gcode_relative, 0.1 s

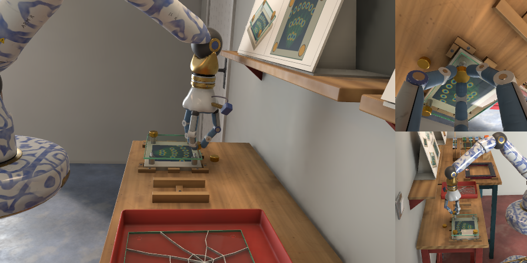R 552 73 72, -3 4 -100, -100 -10 3, 18, tips 0 -16 146, 15 9 146, -16 10 146. Base. Camera 462 -717 342, 11 95 -29, 99 -10 6

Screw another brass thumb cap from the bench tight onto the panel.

G91 G1 X-0.3 Y0.2 Z-0.6 A0.2 B0.0 C1.3 S4.0
